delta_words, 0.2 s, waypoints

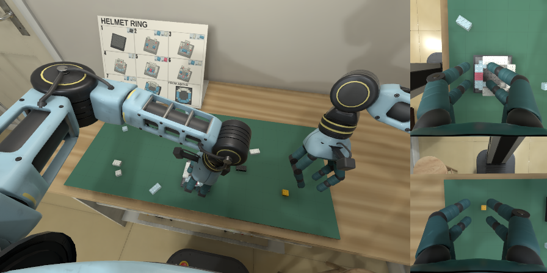R 252 426 186, -7 93 -36, -98 -1 19, 27, tips 19 -22 131, 19 21 131, -19 22 131, -19 -22 131. L -30 497 218, -37 93 7, 19 0 98, 28, tips 19 22 131, 19 -22 131, -19 -22 131, -19 22 131. Base. Head 10 53. Camera 1357, 0 80 59, 100 0 0

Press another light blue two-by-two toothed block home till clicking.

R left 1 tipright 1 open 1t500500500i500500500m500501500r500500500 L up 10 near 2 ccw 1 close 1t500500500i500501500m500499501r500501501 B500500500 E501500
